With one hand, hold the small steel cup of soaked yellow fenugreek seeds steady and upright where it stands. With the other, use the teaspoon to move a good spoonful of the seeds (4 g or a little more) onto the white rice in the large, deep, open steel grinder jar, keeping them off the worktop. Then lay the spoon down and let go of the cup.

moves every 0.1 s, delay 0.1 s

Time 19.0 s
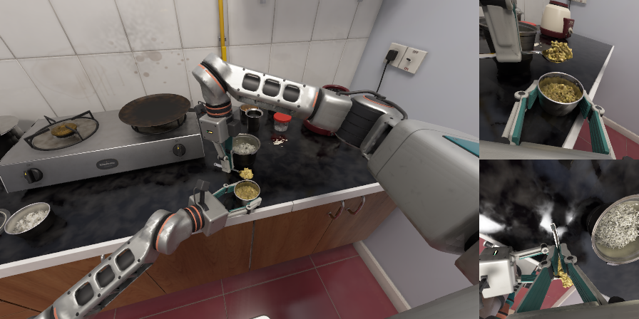C543 R488603359507600495551500586006e563555338 L503623345572530563566500425074e394622249

R493472538504489506500
R493477541505487509500
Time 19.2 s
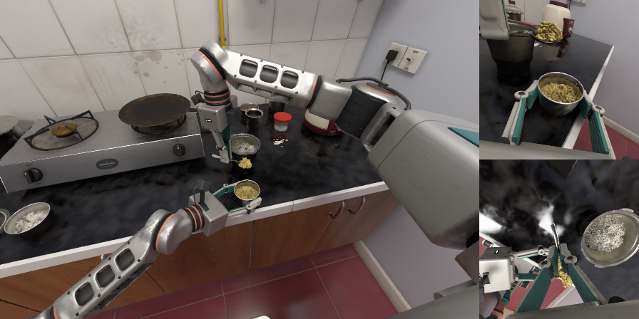C543 R487598364506600496546500589006e561548339 L503623345572530563566500425074e394622249

R494483543505486511500
R495487542505485512500
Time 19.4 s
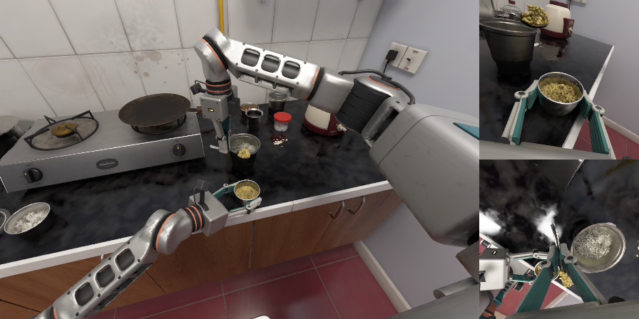C543 R486594371501600499539500592006e561545339 L503623345572530563566500425074e394622249

R497489538505487514500
R499490533505489516500
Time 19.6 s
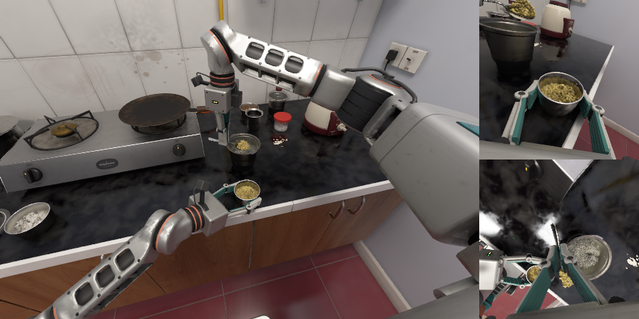C543 R485592378495600501531501595006e561544339 L503623345572530563566500425074e394622249

R501491524506492520500
R502491517506495523500
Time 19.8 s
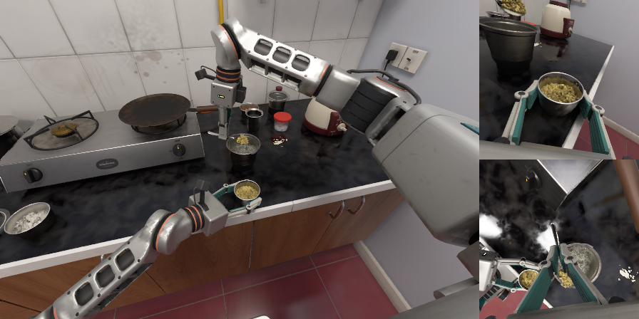C543 R485590383486599503526501597006e563545339 L503623345572530563566500425074e394622249

R505491510507498526500
R507491507507499528500
